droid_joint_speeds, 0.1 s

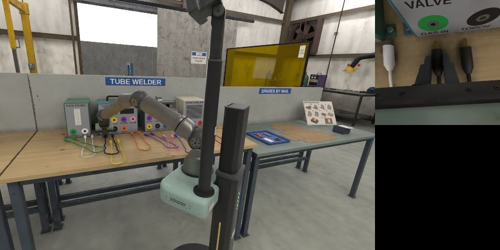R joints -6 61 -11 59 -22 35 57, 819 -75 16, 44 -36 -82, -63 -78 0, 18. Torso joints 519. Base. Camera -348 832 530, 46 -84 -28, -87 -49 5

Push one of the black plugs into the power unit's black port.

[-0.03, -0.14, -0.01, 0.11, 0.00, 0.03, -0.01, 1.00, 0.000, 0.000, 0.000, 0.00]
